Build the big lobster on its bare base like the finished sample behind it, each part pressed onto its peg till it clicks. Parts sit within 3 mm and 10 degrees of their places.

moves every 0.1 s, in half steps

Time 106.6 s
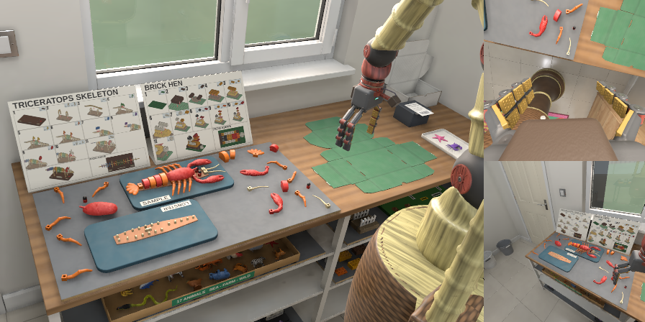C535 R599672540500600500572500569132e612523472

R500496497
B501501500
B505503500
B510507500
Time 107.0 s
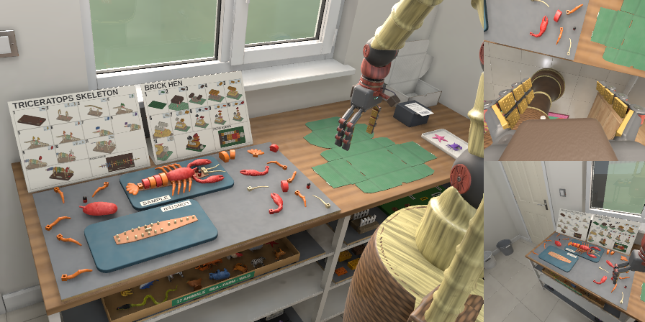C535 R598672540500600500572500569132e611523472

B514511500
B518514500
B523516500
B527519500
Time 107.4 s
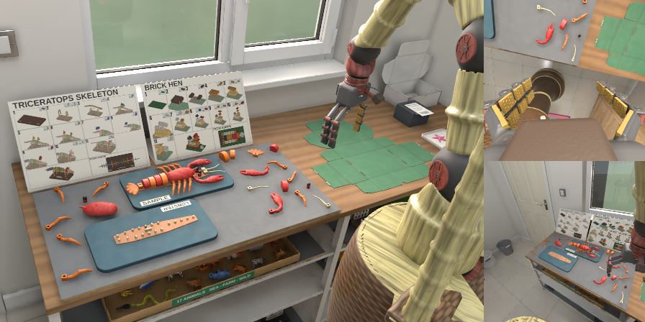C535 R587672542500600500572500569132e601523474

B531522500
B534525500
B536527500
B538528500
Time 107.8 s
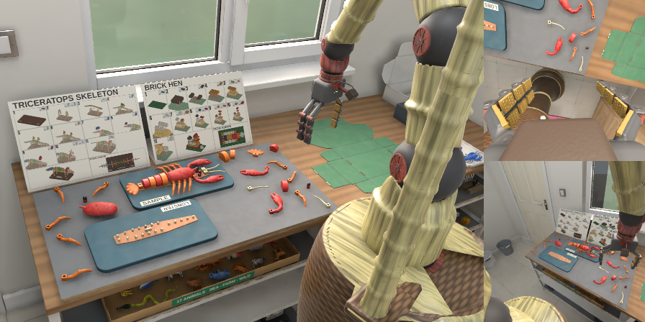C535 R569672545500600499572500569132e584523477

B539528501
B540529501
B541530500
B541530500
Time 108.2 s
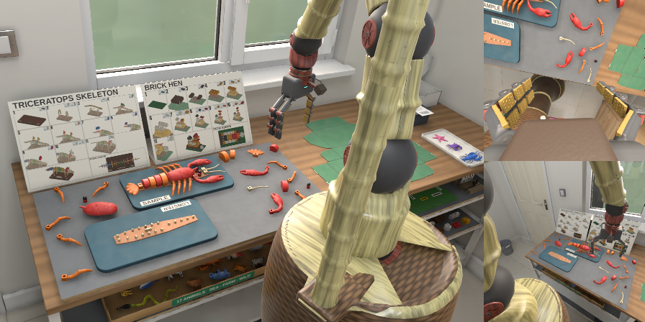C535 R548672549500600500572500569132e563523481

B540529500
B538528500
B536526500
B534524500
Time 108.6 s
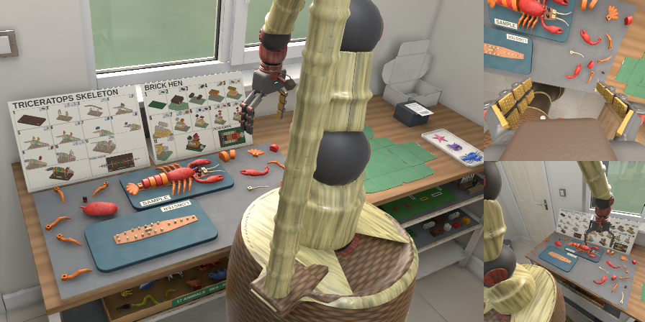C535 R528672552500600500572500569132e542523485

B531523500
B528520500
B524517500
B519514500
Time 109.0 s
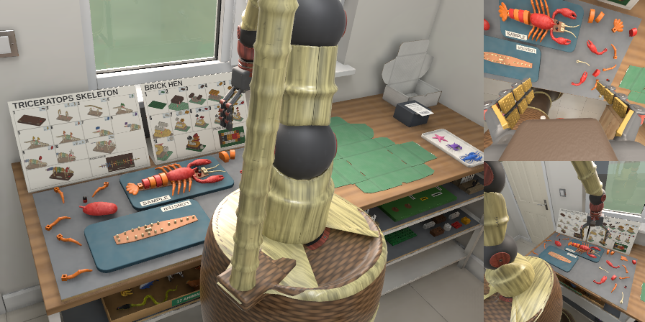C535 R514672555500600500572500569132e527523487

B515512500
B511508500
B506504500
hold
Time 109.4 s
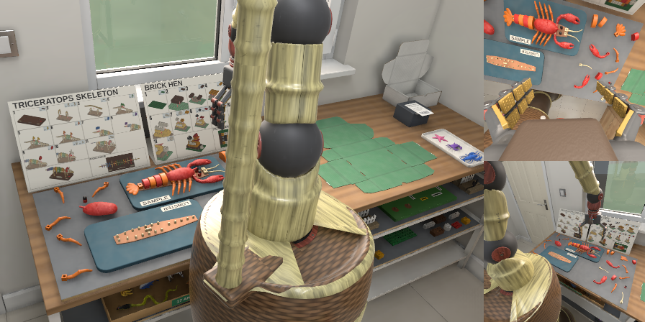C535 R509672556500600500572500569132e521523488

hold
R495498494500500500460
R480498489500498500460
R449498475500496500460
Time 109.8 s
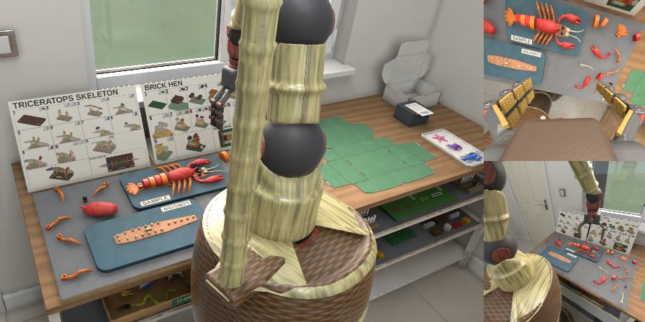C535 R506672555500600499572500570129e520523488

R422496462500496500500
R399496450500494500460
R388496444501492502460
R384496439501492502460
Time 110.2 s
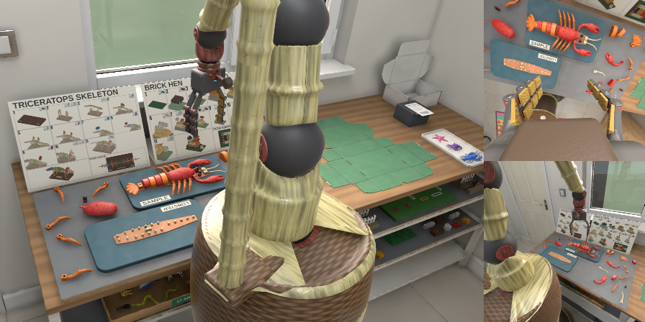C535 R484672545501600500568499573097e511522483

R384496439498492501460
R382496440498492501460
R382498443500492503460
R382498440498492504460
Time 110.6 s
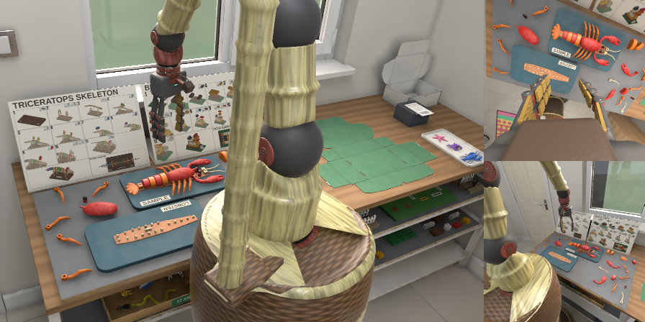C535 R458672533501600501564499577060e499522478

R382498440497494503461
R384496442498494501500
R384496442
R385496443498496504500
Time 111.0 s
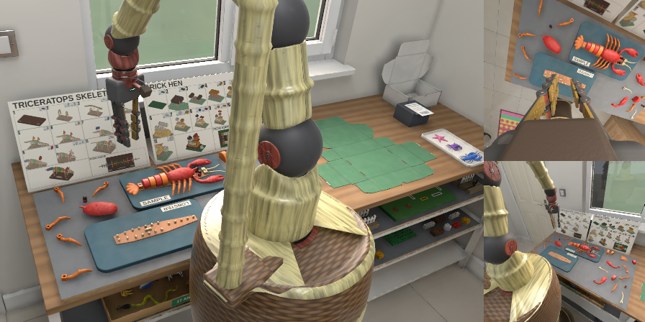C535 R432672521501600500561499579026e486525473

R384498445
R384496445
R385496443
R385496443
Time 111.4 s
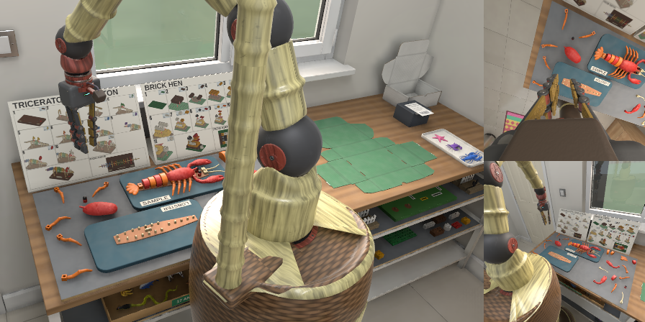C535 R406672509501600500561499580026e473530469

R386500445500502503500
R397518451
R415540460500502503500
R447562475
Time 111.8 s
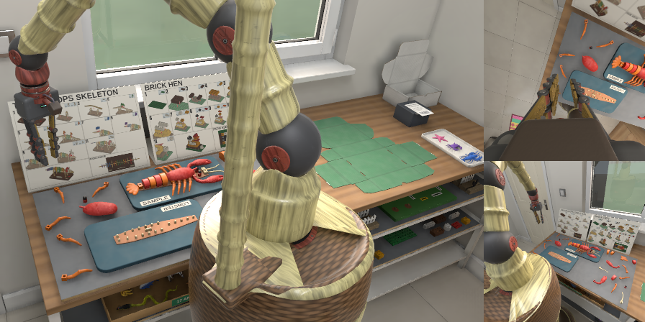C535 R384678499501600501562499579026e459539465

R474574488
R495560497
R503534500
R504510502500502503500
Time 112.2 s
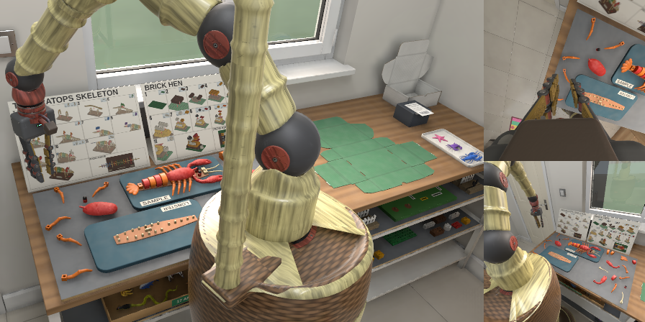C535 R382690498500600500562500579026e453548466

hold
hold
hold
hold
hold
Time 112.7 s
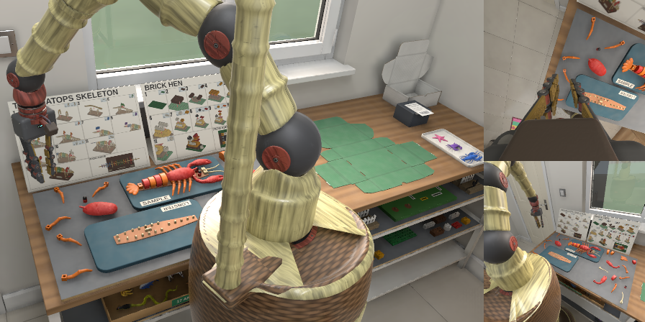C535 R382690498500600500562500578026e453548467

R504494502
hold
hold
hold
R503498500
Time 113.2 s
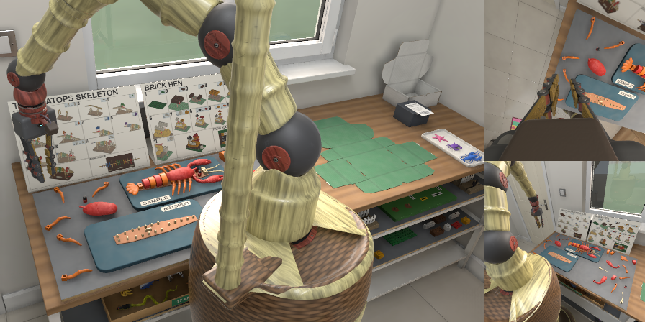C535 R382690499500600500562500578026e453548467

R503506500e491520505
R504520499e491532505
R504532499e491544505
R503540500e488550505
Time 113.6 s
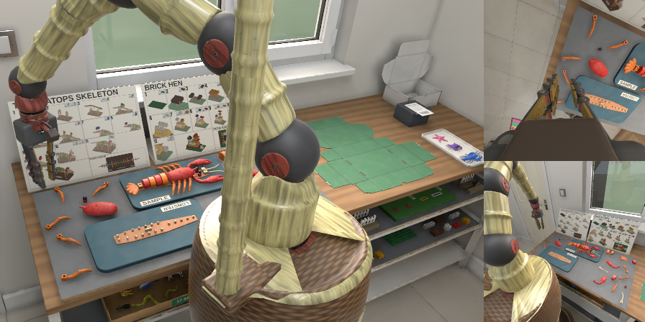C535 R382696499500600500562500578026e453552467

R503536500e491548505
R503532500e493544504
R504528499e493542504
R504528499e493542504
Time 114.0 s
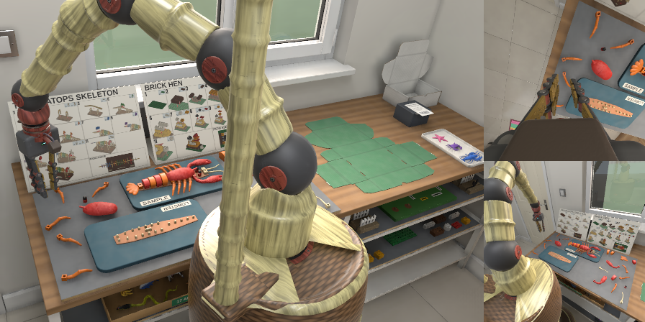C535 R383704499500600500562500578026e452560467

R503528500e493544504
R503530500e493546504
R503532500e493546504
R503532500e493546504
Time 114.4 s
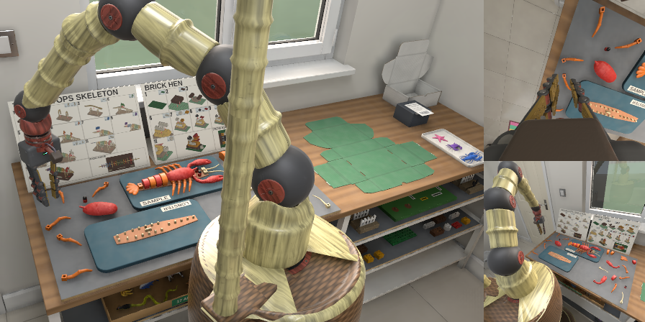C535 R382711499500600500562500578026e452568467

R503532500e493546504
R504532499e493544504
R503526500e493540504
R503522500e493538504
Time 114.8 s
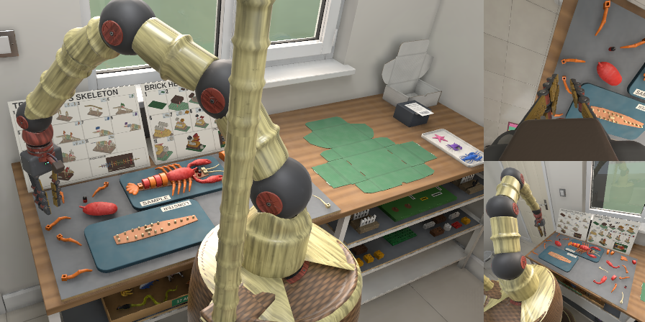C535 R382718499500600500562500578026e452575467

R503524500e493540504
R504528499e493542504
R503528500e493542504
R502528499e493542504
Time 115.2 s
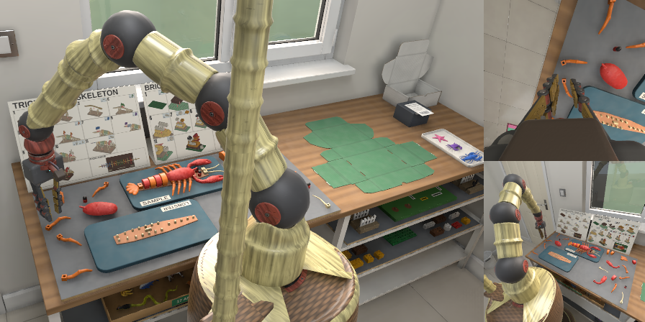C535 R382725499500600500562500578026e452581467

R503526500e493540504
R503524500e493538504
R503522500e493538504
R503522500e494538502
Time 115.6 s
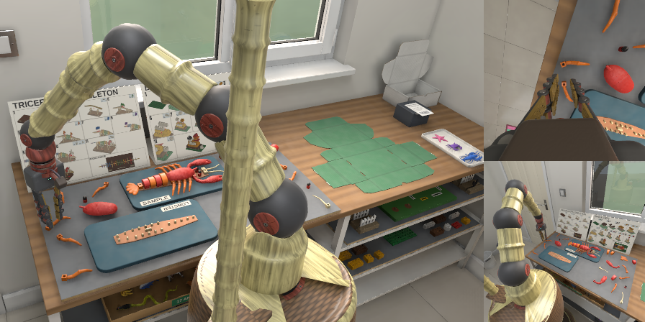C535 R383731499500600500562500578026e452588467

R503516500e497534503
R503506500e497524503
Re494514502
hold
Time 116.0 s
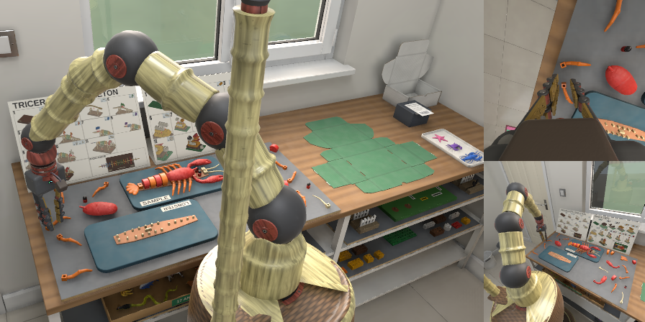C535 R383733499500600500562500578026e453591467

hold
hold
hold
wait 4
R514512488500502500500
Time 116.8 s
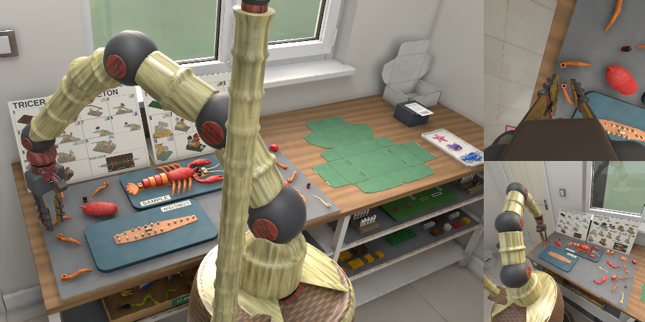C535 R383733499500600500562500578026e453591467

R524528479500504500500
R520538483
R509536495
R504526499
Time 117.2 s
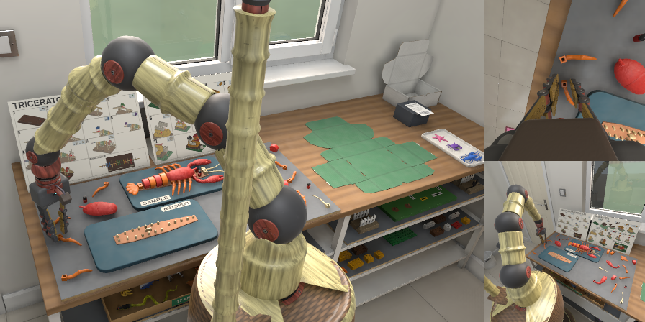C535 R386742496500600500564500577026e451594467

R501512502
hold
hold
R503496500500500500474
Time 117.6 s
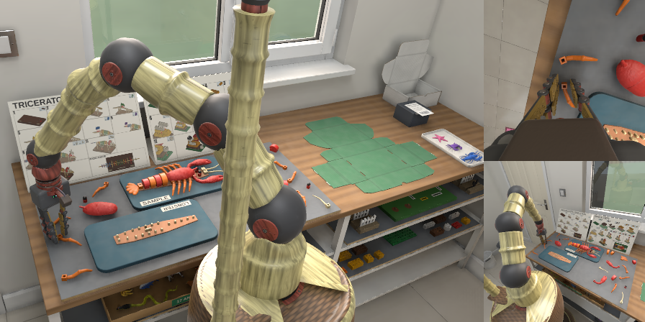C535 R385743496500600500564500577026e451595467

hold
hold
hold
hold
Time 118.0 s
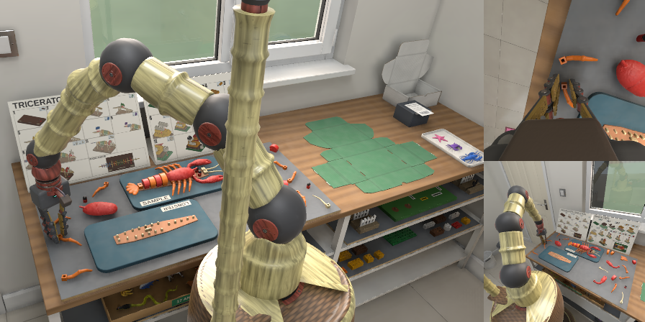C535 R385743496500600500564500577018e450595467

hold
hold
hold
hold
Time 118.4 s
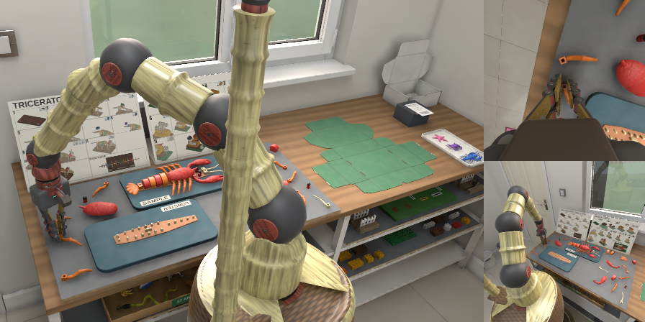C535 R385743496500600500564500577012e450595467

hold
R504476499
R504454499
R508430501
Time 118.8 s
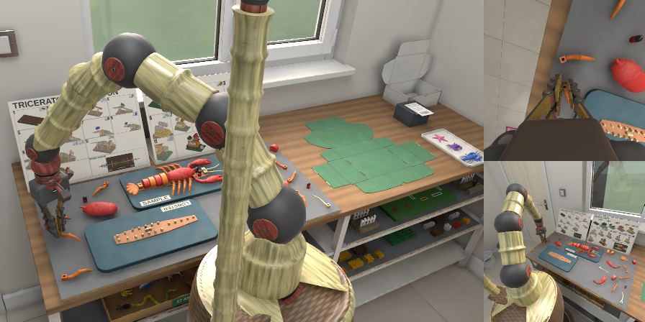C535 R386737496500600500564500577012e452592466

R523420502499502498500
R549426508499506498500
R578446514499508498500
R602472517500510500500
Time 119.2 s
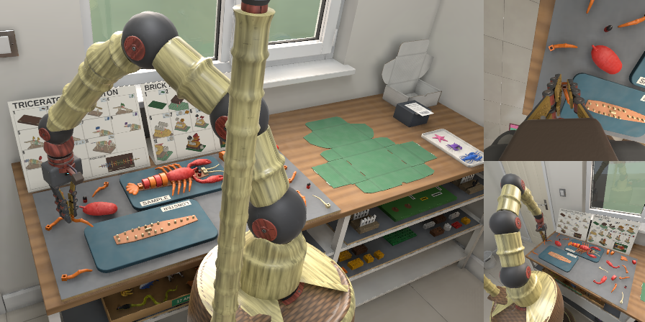C535 R398724498500600500567500574012e463580464

R615488520500512500500
R619496519499514498500
R618496520500514497500
R618498520500516497500
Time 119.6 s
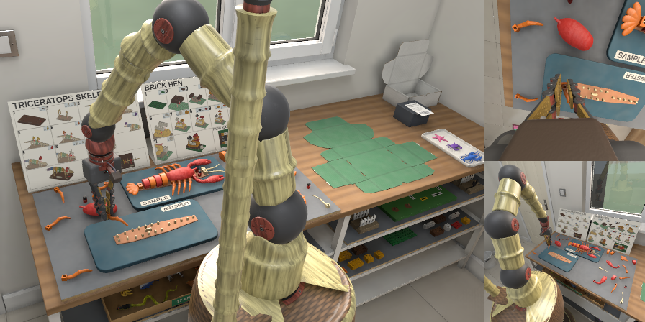C535 R423723501499600500574501567012e477572466

R620498520500518497500
R620498520500520497500
R618498520502520499500
R606498519502520499500
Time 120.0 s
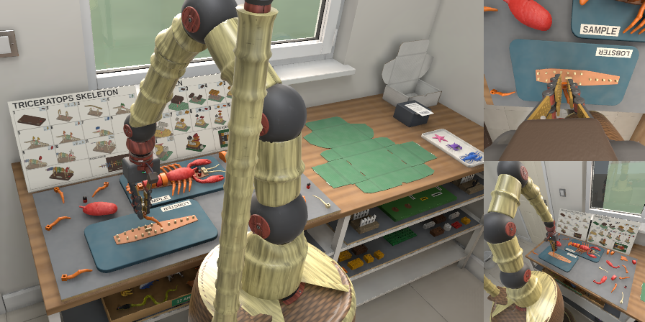C535 R449723505499600500583501555012e490566467

R588498516502518499500
R559498510500512497500
R531504505
R511526504
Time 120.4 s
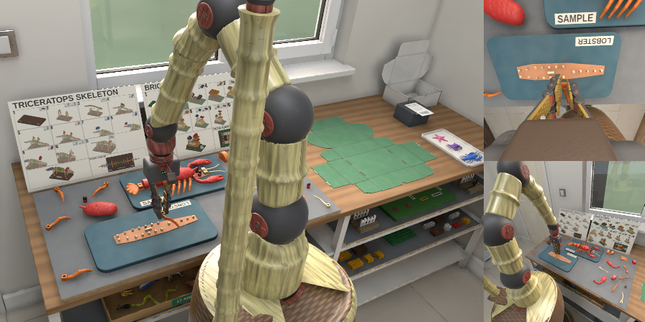C535 R459724507500600500587500549012e497565468

R503546500
R500544500
R502528499
R503510500501502502500
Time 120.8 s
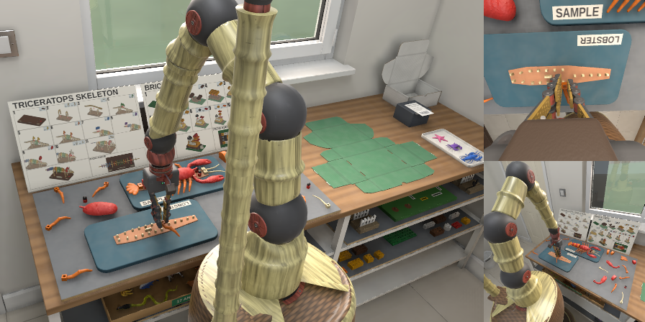C535 R459733507501600500587500549012e492570473

R504500499
hold
hold
R500498500
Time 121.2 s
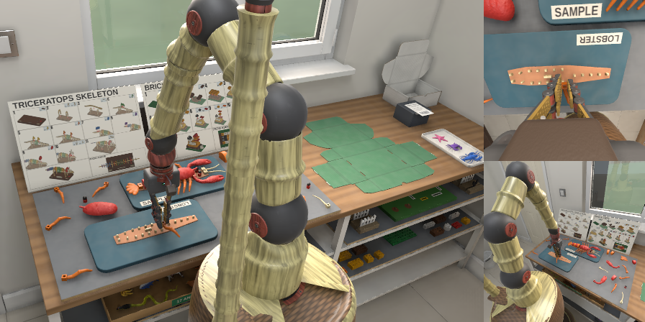C535 R460733507500600500588500548012e492570473

hold
R500498500
R500498500
hold
hold
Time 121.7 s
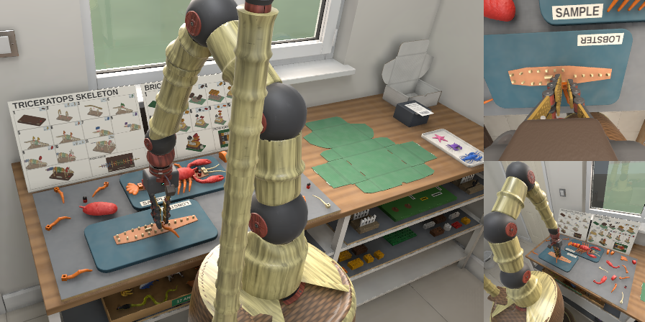C535 R459733507500600500588500548012e491570473

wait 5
R500504497
R499508496
R499508496
R502504499
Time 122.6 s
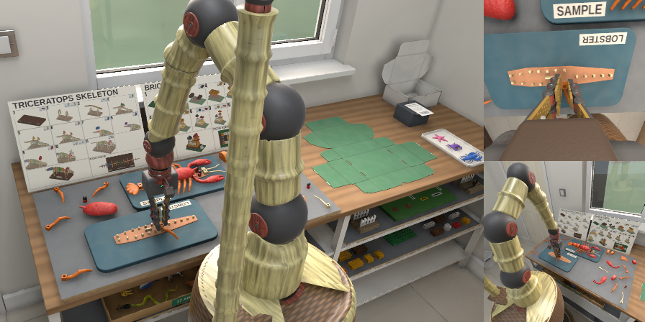C535 R458735506500600500588500548012e490571473

R504504499
R504504499
R503504500
R503502500
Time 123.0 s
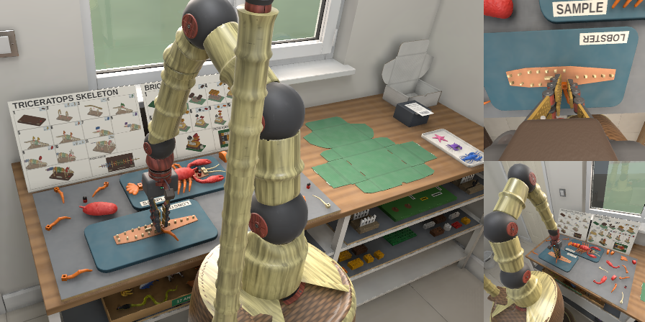C535 R459736506500600500588500548012e490572474

R502502499
hold
hold
R502498499498498501500
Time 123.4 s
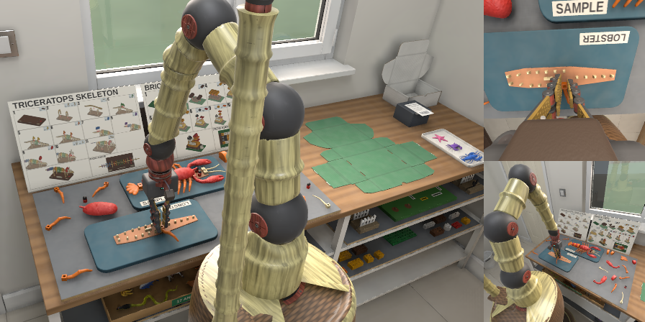C535 R459737506500600500588500548012e489572474

hold
hold
R502496499500500500510
R502496499500500500507
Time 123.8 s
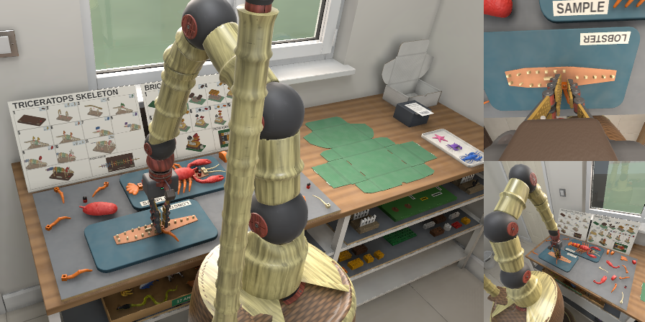C535 R459737506500600500587500549012e489573475

hold
hold
hold
hold
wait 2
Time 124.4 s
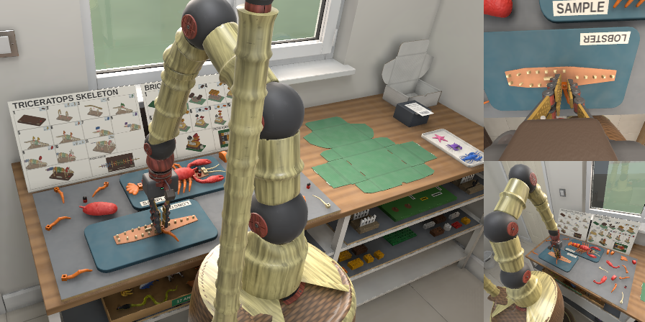C535 R459737506500600500587500549014e489573475

hold
hold
hold
R502490499
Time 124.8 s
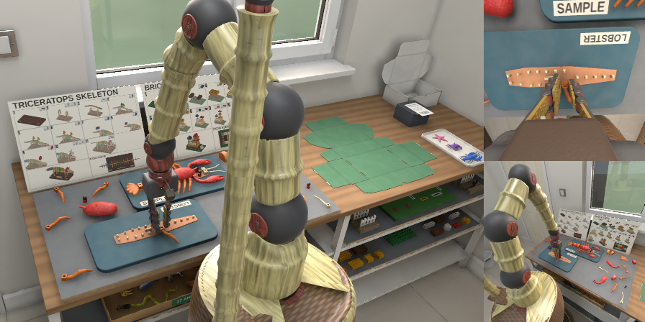C535 R459737506500600500587500549019e489572475

R502482499500500500481
R503484500
R503492500
hold
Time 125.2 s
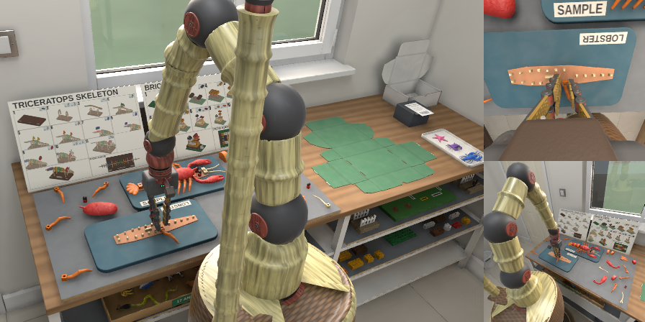C535 R459734506500600500587500549013e491571473

hold
hold
R503498500
R504504499
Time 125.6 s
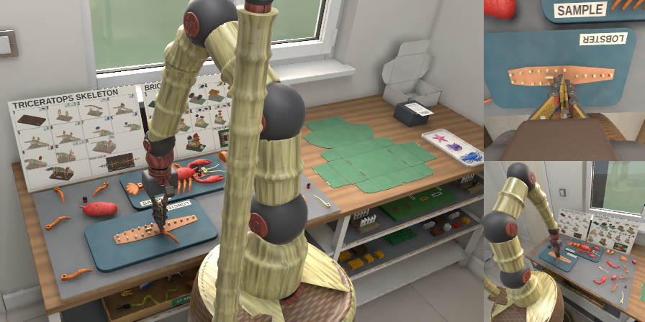C535 R458735506500600500587500549000e491571473

R506512498
R505516496
R503514497
R502510499
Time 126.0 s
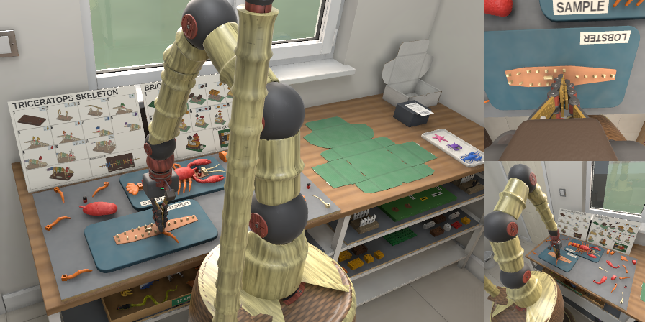C535 R459737506500600500587500549000e489572475

hold
hold
R503492497
R503472497501500502520
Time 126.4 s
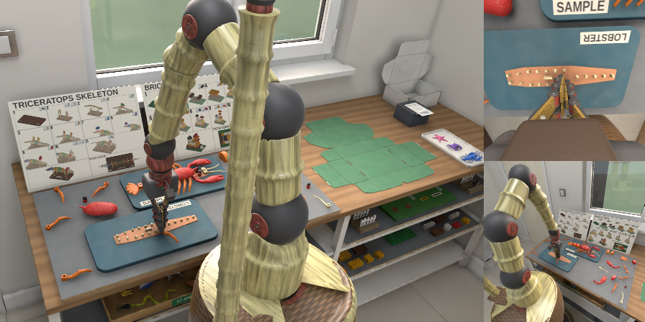C535 R459737506500600499587500549000e489572474

R498446494501496502500
R488432486500490500500
R467448468500476500500
R444476451500462500500
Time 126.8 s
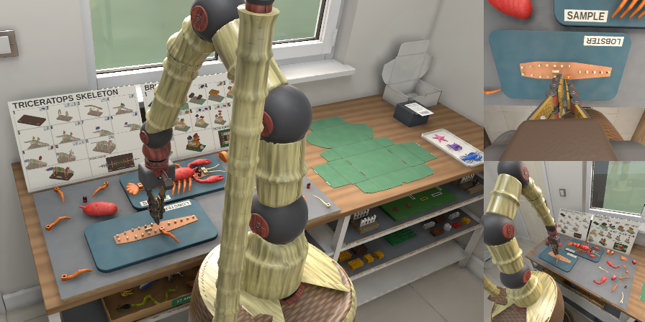C535 R455725503500600500582500557007e494566466

R424492433499450498500
R413496424497442500500
R409498420498440501500
R411498418498440501500
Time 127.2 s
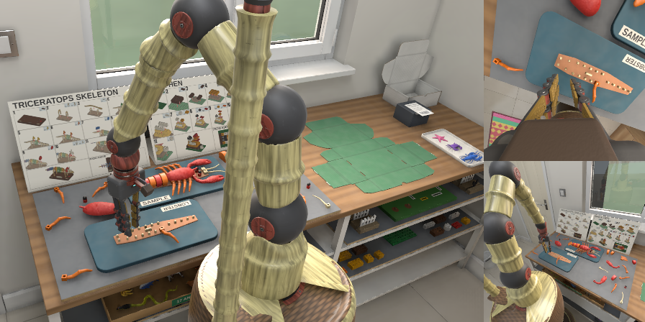C535 R437725488501600500554499584026e485567459

R411496418498442501500
R411496418498442501500
R409496420497444503500
R412498420497448503500
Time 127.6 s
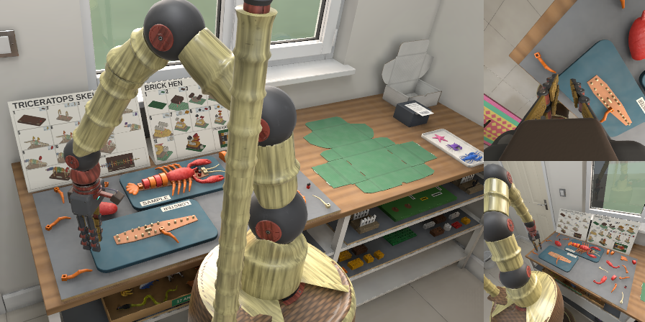C535 R417725470501600501514499599026e474570450

R420502429497454503500
R433510441498460501500
R458534460498474501500
R479554479498486501500
